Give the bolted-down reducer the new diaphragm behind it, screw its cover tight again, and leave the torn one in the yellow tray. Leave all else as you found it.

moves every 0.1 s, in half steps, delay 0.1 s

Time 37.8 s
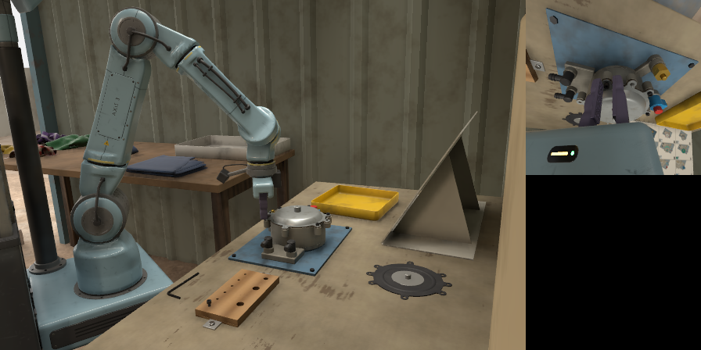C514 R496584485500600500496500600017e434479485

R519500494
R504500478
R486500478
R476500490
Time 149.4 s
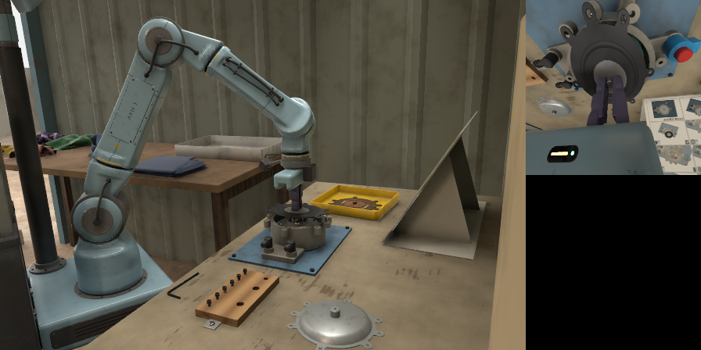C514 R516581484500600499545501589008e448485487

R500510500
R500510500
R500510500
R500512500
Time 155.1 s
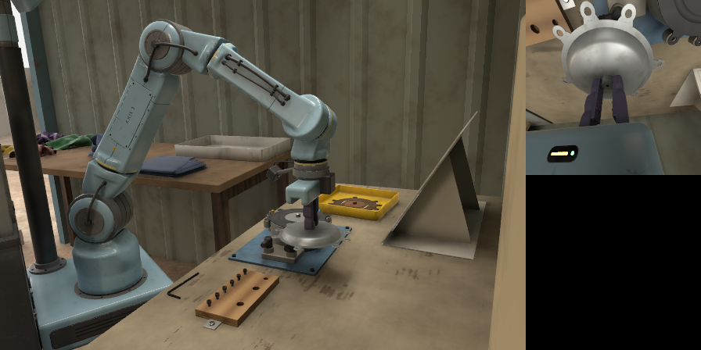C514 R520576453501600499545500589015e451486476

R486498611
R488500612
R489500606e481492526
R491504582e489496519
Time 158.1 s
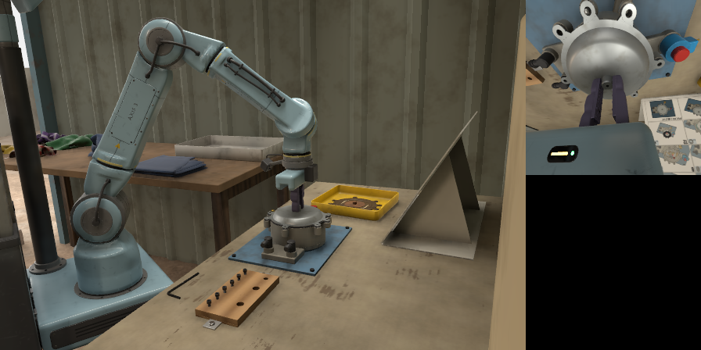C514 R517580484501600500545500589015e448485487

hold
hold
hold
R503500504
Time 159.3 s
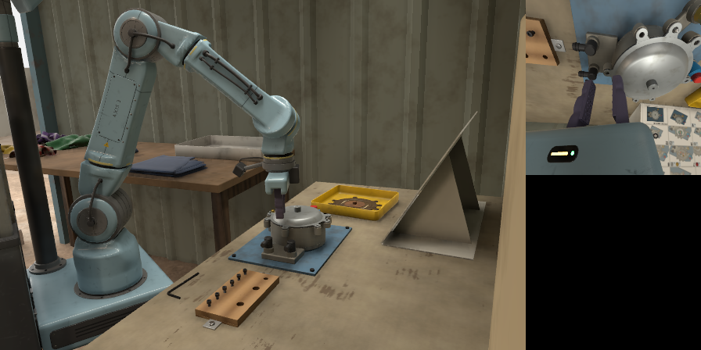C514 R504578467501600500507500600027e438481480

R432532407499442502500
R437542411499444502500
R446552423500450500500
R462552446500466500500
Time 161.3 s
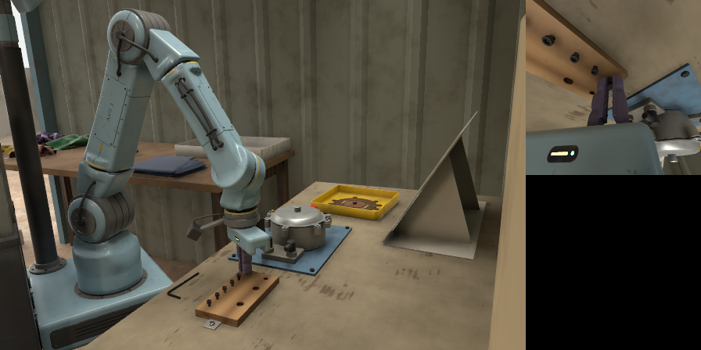C514 R486597442500600500453500588007e441482466

hold
hold
R500496500
R500474500500498500500
R504450506500494500500
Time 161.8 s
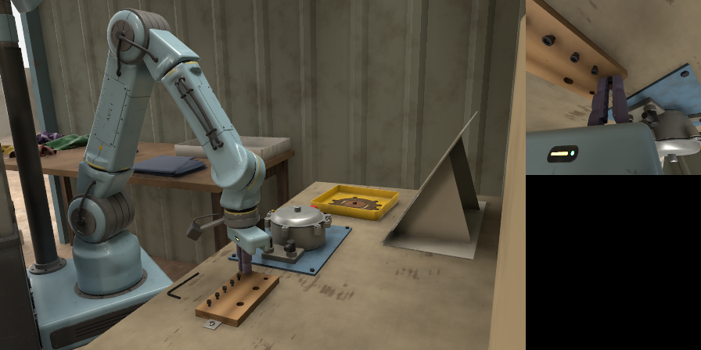C514 R486597442500600500453500588007e440482466

R519434525505476503500
R536430544509454509500
R554438567513432515500
R565450581515414519500
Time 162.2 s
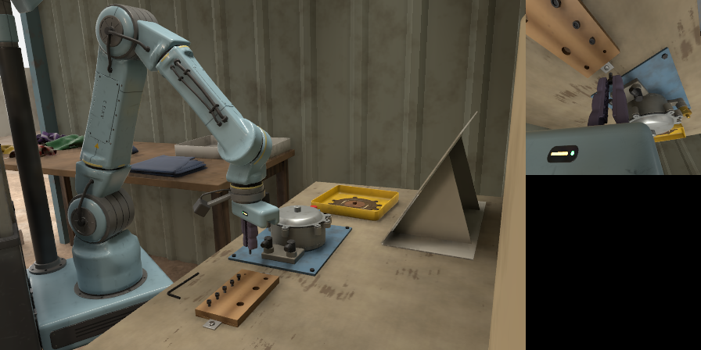C514 R490584447497600503438496578007e434480469

R569466583514412522500
R564478578511416523500
R543508552506444516500
R518530522503474508500
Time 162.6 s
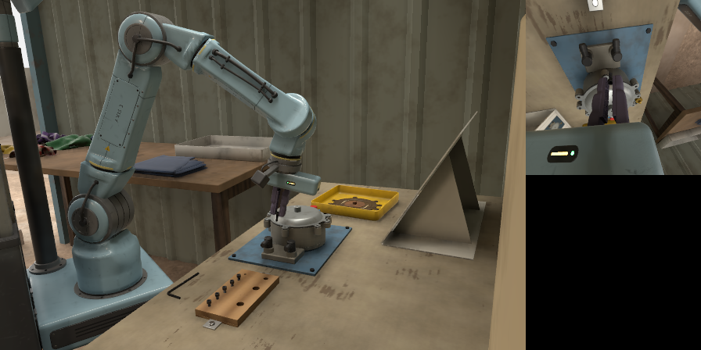C514 R505575464478597505405478523007e446484471

R505524507
R502510501500498500500
hold
hold
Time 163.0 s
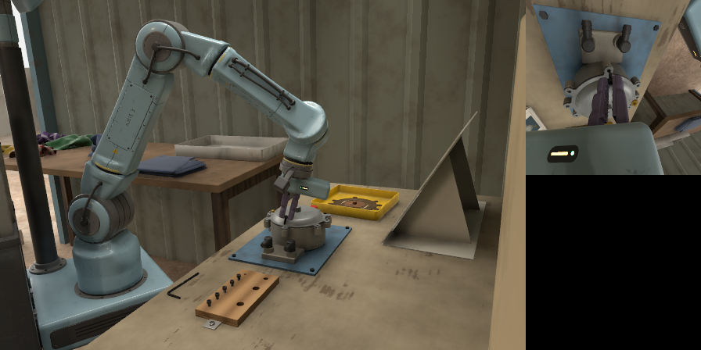C514 R507579467474597503404474512007e451487471

hold
R499504497
R497508496
R499510497
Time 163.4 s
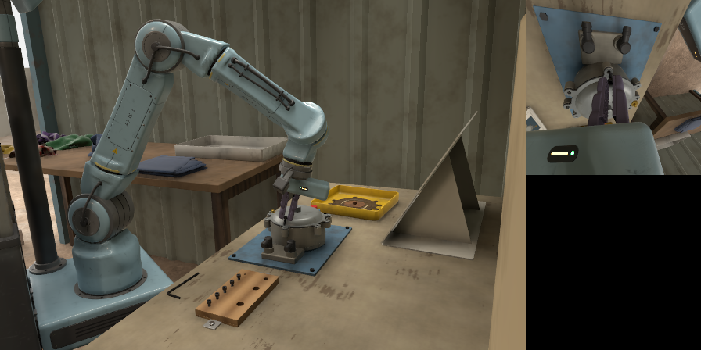C514 R507580467474597503404474512007e451487471

R502506501
R502504501
R504506502
R504508500501500498500
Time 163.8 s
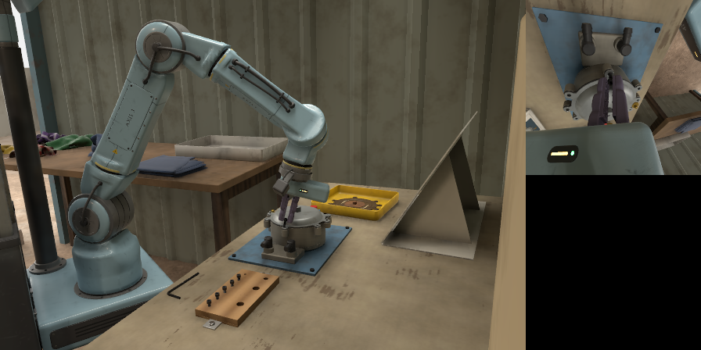C514 R507581467474597503404474512007e452487470

R504508500500500496500
R500508500498500490500
R497504501498500481500
R497504501497500474500
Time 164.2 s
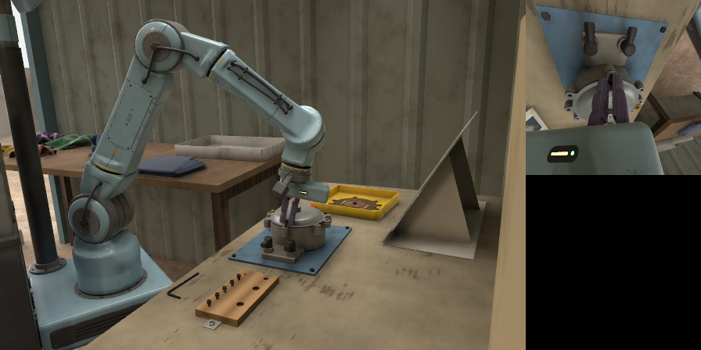C514 R507582467480598502403479512007e451487471

R496502498496500471500
R496502498498500477500
R496504498499500484500
R498504499
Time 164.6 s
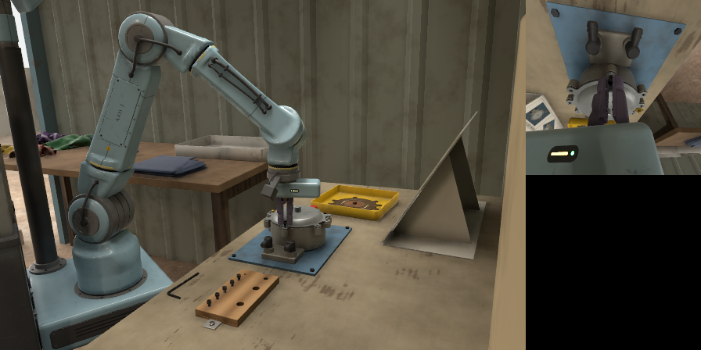C514 R507583467498600500401498512007e443483472

R498504499499500497500
R500506500
R500506500
R500504500
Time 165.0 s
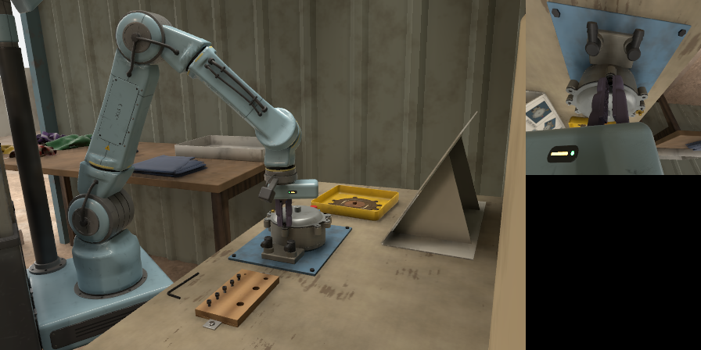C514 R506584467501600500401501512007e442482472

hold
hold
R500504500500538500500
R501504503500570500510
R499504502500554500505
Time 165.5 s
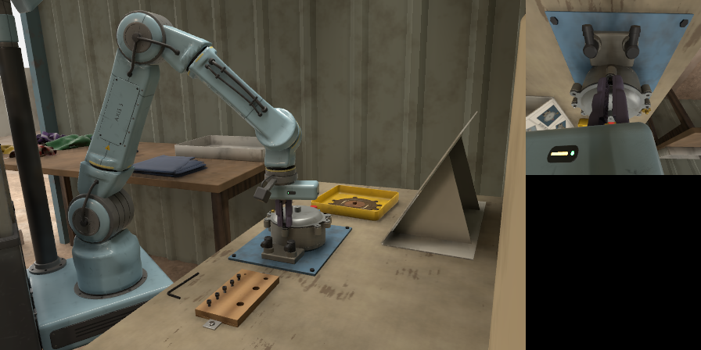C514 R507584467501600500405501531007e442482473

hold
R497498496
R496496494
R503498490
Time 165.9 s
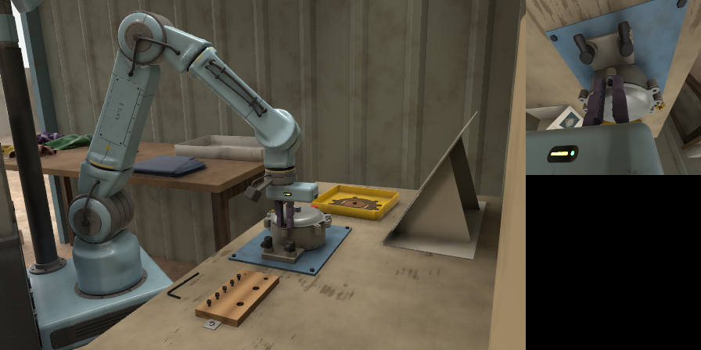C514 R506584467501600500411501546012e442482474

R512500490
R517500502500500500500
R519502516
R504502524
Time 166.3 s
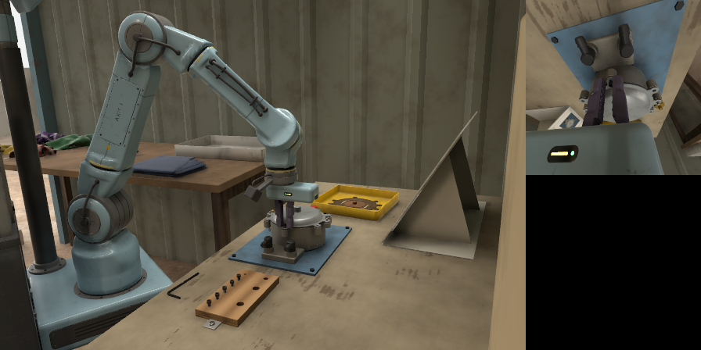C514 R506584467499600500411499546012e443483474

R482500518
R470498499
R478500481
R500502478
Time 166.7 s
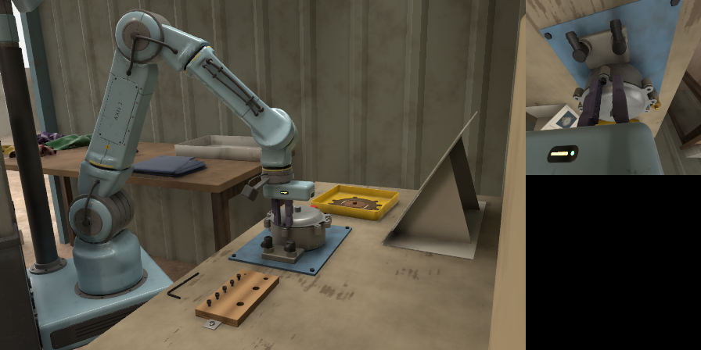C514 R505584468502600500411502545016e440481475

R520502485
R527500504
R522500519
R504500524
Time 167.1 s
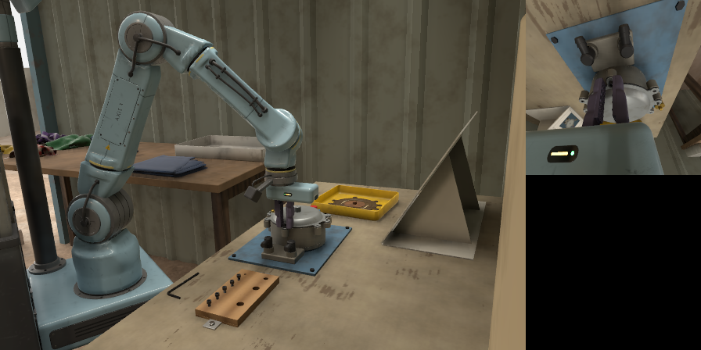C514 R506584467499600500411499546012e443483474

R480500517
R470500497
R478500481
R500502478
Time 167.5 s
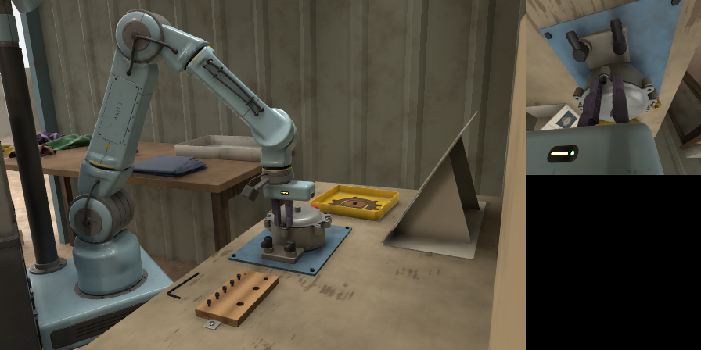C514 R504584467502600500411502545015e440481474

R520502485
R527502504
R523500518
R503500521
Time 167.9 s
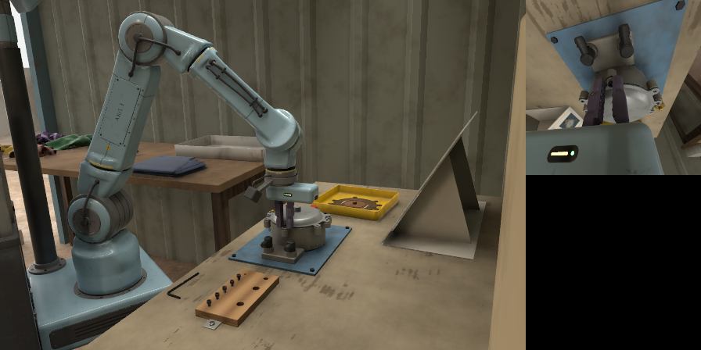C514 R506584467499600500411499546012e443483474

R480500517
R470500499
R477500482
R500500478
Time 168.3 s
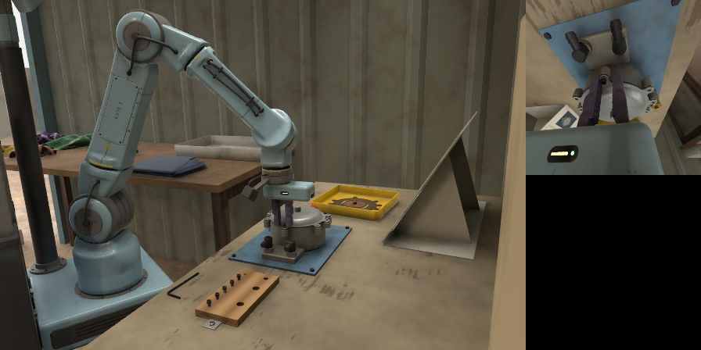C514 R505584468502600500411502545016e441482475

R520500485
R528502502
R521502517
R503500521
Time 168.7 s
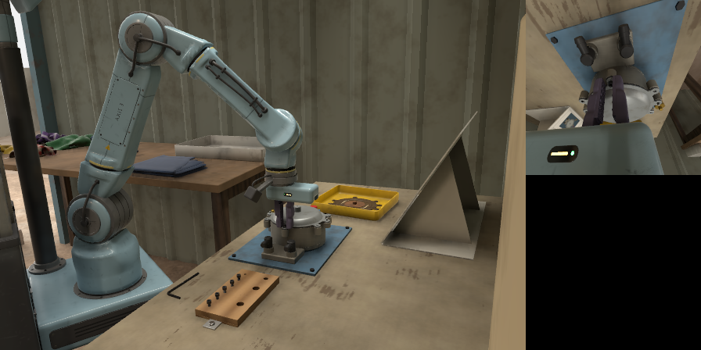C514 R507584467499600500411499546012e443483474

R480500517
R471500499
R477500482
R500502478
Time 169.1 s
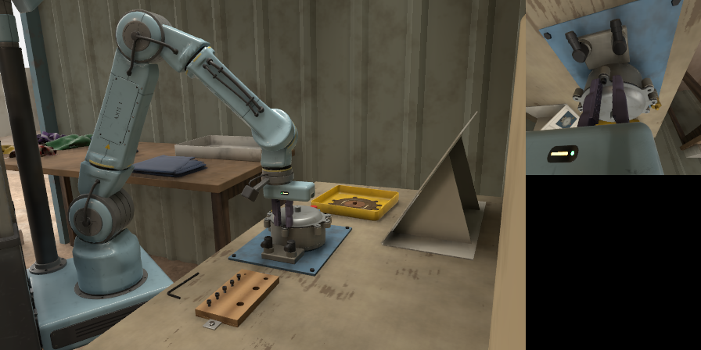C514 R504584467502600500411502545015e440481474

R519502485
R527502504
R522500519
R504500524
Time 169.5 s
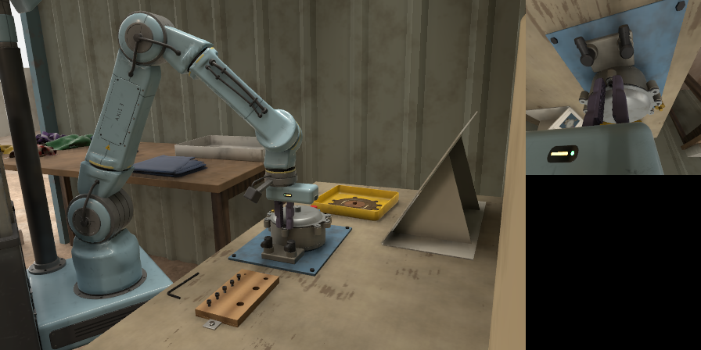C514 R506584467499600500411499546012e443483474

R479500516
R470500497
R477500482
R491502482
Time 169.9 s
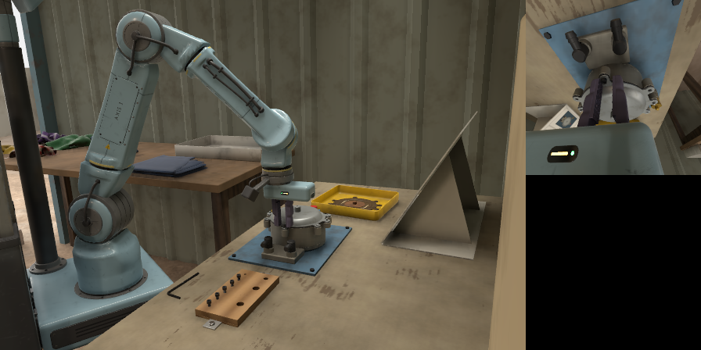C514 R505584468502600499411502545016e441482475

R506502492
R510502498
hold
hold
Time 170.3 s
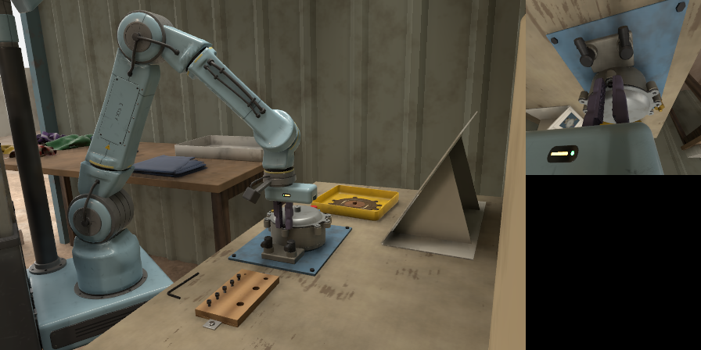C514 R506584466501600500411501546012e442482474

hold
R504500495
R512500495
R517500506
R518500518
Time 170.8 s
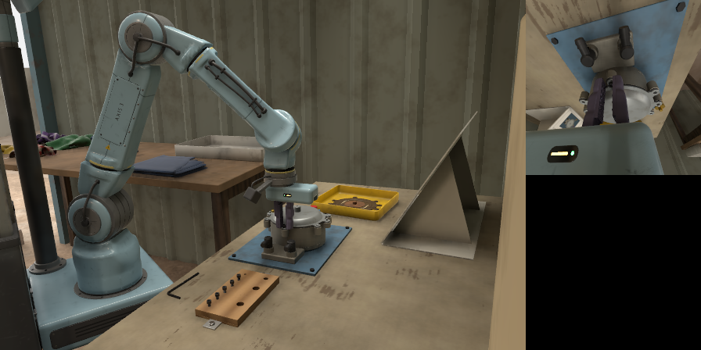C514 R506584466500600500411500546012e443483474

R502500523
R478500518
R470500499
R477500482
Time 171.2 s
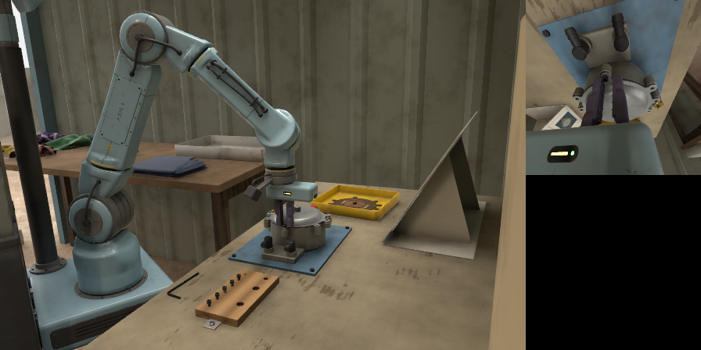C514 R505584470501600500411501545016e442482475

R497502479
R519502485
R525502503
R520500519
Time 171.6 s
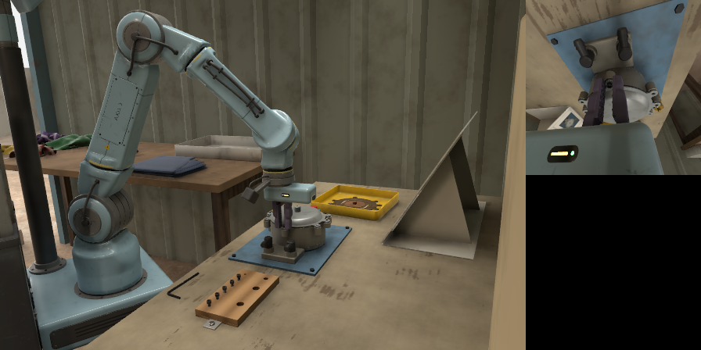C514 R506584466501600500411501546012e442482474

R502500523
R478500518
R470500499
R477500482
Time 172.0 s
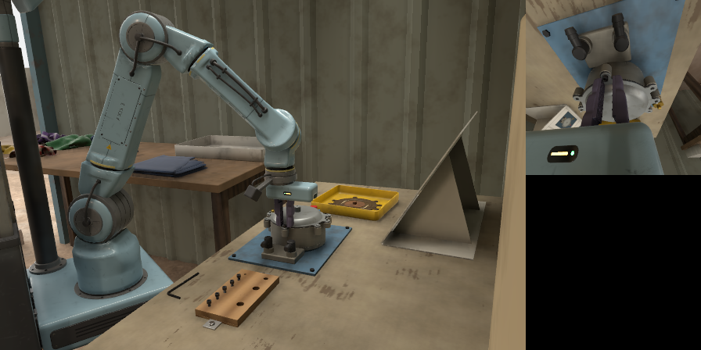C514 R505584470501600500411501545016e442482475

R497500479
R519500485
R525502503
R519502520
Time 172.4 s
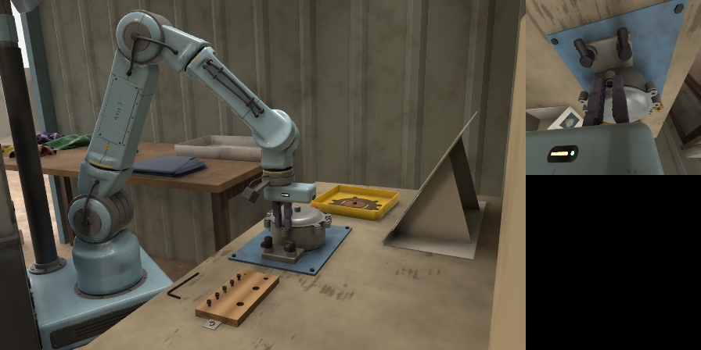C514 R506584466501600500411501546012e442482474

R501500525
R479500516
R468500498
R475500483
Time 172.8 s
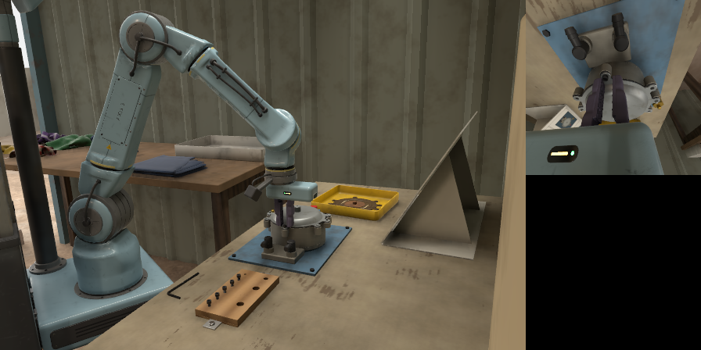C514 R505584470501600500411501545016e442482475

R490496484
R505494494
R509494500
hold
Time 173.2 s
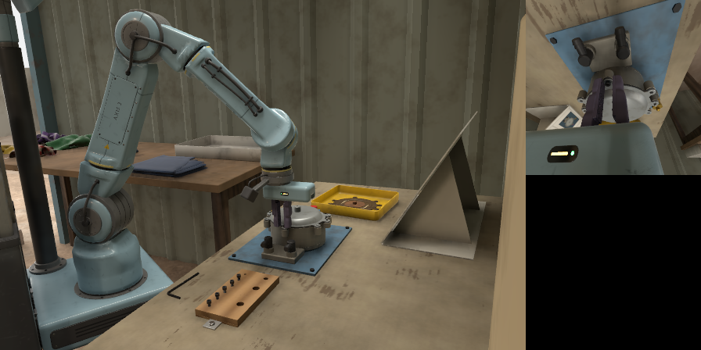C514 R505584467501600500411501546012e441482474

hold
hold
R492486489500504500500
R483476476500512500503
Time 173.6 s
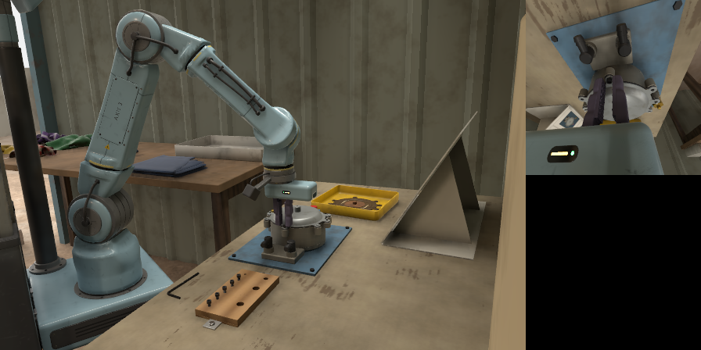C514 R506583467501600500411501546012e441482474

R463488453500528500500
R447512430500542500500
R437524418500548500500
R437532418500548500500
